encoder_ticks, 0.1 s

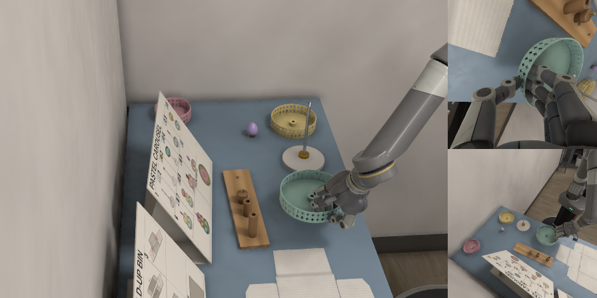R joints -10 20 35 121 -66 62 104, 484 213 85, 32 -29 -90, 66 -61 43, 0, tips 0 -13 175, 30 15 178, 0 8 177, -30 14 179. Torso joints 693. Base. Camera 351 1480 1245, 26 -75 -61, -94 -34 1
1933,2278,2452,3419,1297,2754,3234,0,0,-13,175,30,15,178,0,8,177,-30,14,179,693,0,0,2048

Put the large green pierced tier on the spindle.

1942,2244,2458,3412,1319,2779,3183,0,0,10,163,30,1,173,0,-3,172,-30,-3,171,693,0,0,2048
